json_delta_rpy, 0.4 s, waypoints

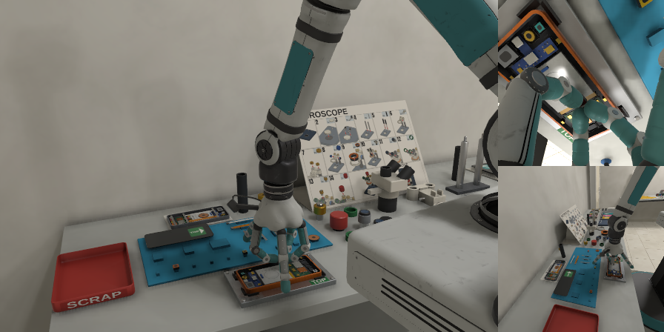R 472 125 37, 0 0 -100, -14 -99 0, 7, tips 0 -11 132, 106 -35 134, 7 9 133, -8 10 133, -108 -35 133. Base. Camera -198 530 501, 85 -43 -31, -46 -88 -4

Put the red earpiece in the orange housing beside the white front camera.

{"arm": {"position": {"x": -31.0, "y": -55.0, "z": -6.5}, "rotation": {"roll": -0.3, "pitch": 0.1, "yaw": 0.0}, "grip": 0.02, "thumb": {"thumb_x": 0.0, "thumb_y": 1.2, "thumb_z": -0.4}, "index": {"index_x": -0.1, "index_y": -0.1, "index_z": -0.1}, "middle": {"middle_x": -1.3, "middle_y": -1.1, "middle_z": -1.2}, "ring": {"ring_x": 1.6, "ring_y": -1.5, "ring_z": -1.5}, "little": {"little_x": -0.3, "little_y": 0.0, "little_z": -0.1}}}
